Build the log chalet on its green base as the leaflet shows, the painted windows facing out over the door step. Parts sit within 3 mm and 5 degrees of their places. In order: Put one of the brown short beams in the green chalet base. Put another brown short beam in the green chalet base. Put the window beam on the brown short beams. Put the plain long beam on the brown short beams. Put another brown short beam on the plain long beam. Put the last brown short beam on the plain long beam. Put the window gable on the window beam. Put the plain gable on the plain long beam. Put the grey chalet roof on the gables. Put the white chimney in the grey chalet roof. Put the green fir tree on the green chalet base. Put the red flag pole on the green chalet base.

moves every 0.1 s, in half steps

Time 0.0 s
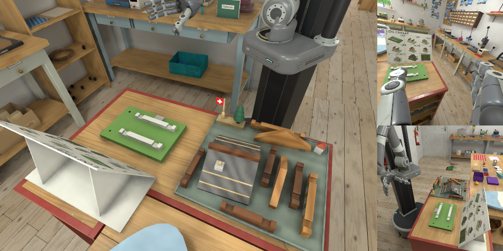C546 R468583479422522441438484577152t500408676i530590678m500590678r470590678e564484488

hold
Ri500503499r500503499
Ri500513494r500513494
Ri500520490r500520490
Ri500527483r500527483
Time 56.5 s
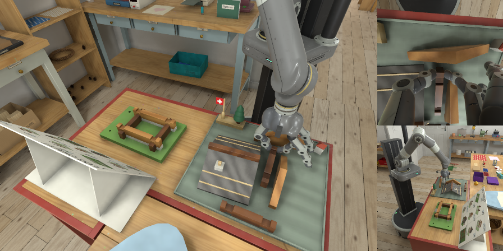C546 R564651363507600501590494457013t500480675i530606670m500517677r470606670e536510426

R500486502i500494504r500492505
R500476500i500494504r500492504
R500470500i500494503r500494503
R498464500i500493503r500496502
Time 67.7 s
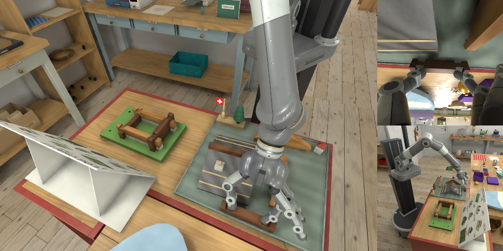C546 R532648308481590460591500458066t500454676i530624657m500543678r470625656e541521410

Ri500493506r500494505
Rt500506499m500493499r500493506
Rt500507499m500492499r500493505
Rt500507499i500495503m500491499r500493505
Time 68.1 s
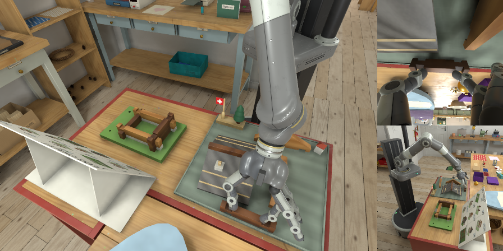C546 R532648308481590460591500458057t500458675i530618663m500539677r470618662e541521410

Rt500506499i500495504r500494505
Rt500502500i500499501m500496500r500500501
Rt500496501i500506495m500502501r500507495
Rt500493501i500510492m500506501r500510492
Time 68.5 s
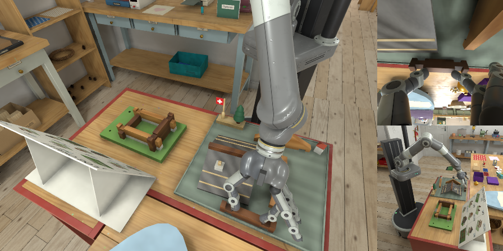C546 R532648308481590460591500458053t500461675i530616664m500537678r470617664e541521410

Rt500492501m500507501r500506495
Rt500492501m500508500r500505496
Rt500492501i500501499m500504500r500503497
Rt500494501m500501500
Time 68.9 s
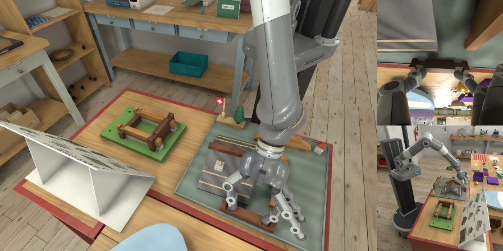C546 R532648308481590460591500458068t500453676i530624657m500545678r470622659e541521410

Rm500499500r500503497
Rt500499500m500498500r500503497
Rt500506499i500500499m500492499r500501499
Rt500507499i500498501r500499501
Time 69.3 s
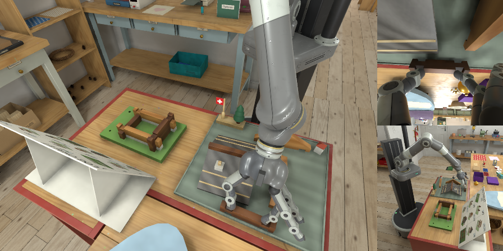C546 R532648308481590460591500458067t500452676i530621661m500543678r470620661e541521410

Rt500507499i500498502m500493499r500499501
R500498502t500506499i500499501m500493499r500498501
R500488502t500506499i500499501m500493499r500497503
R500474500t500503500i500497502m500497500r500495504
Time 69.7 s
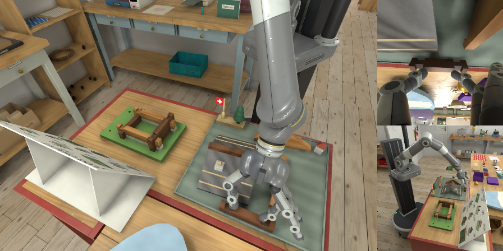C546 R532646309481590460590500457054t500458675i530617664m500536677r470617663e541520411

R500464500t500500501m500502500r500493505
R500464500t500495501i500507494m500509501r500508493
R500478500i500510491m500508501r500509492
Rr500510492
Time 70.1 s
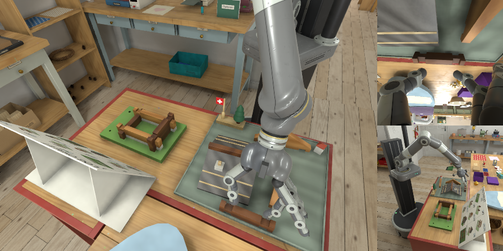C546 R532640308481590460591500458065t500455676i530622659m500543678r470622659e540517414

hold
R500500500t500502500m500498500
R497498505502504500500t500511500m500490500
R491496509506510497500t500512500m500488500
